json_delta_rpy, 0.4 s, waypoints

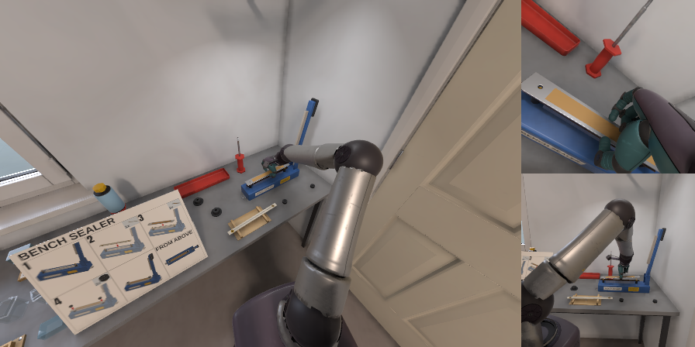R 674 -115 830, 4 1 -100, 96 29 4, 15, tips 17 25 107, 17 66 108, 6 45 63, -10 43 57, -22 42 52. Base. Camera 22 128 1461, 71 -22 -67, -29 -96 0

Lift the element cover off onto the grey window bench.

{"arm": {"position": {"x": -0.1, "y": 0.2, "z": 17.4}, "grip": 0.00, "thumb": {"thumb_x": 0.0, "thumb_y": 5.0, "thumb_z": -3.0}, "index": {"index_x": 1.1, "index_y": -6.1, "index_z": -2.2}, "middle": {"middle_x": 0.0, "middle_y": 0.0, "middle_z": -0.1}, "ring": {"ring_x": -0.2, "ring_y": 0.1, "ring_z": -0.2}, "little": {"little_x": 0.4, "little_y": 0.0, "little_z": -0.1}}, "base": {"forward": -0.1, "left": 0.1, "turn_left": 0.0}}
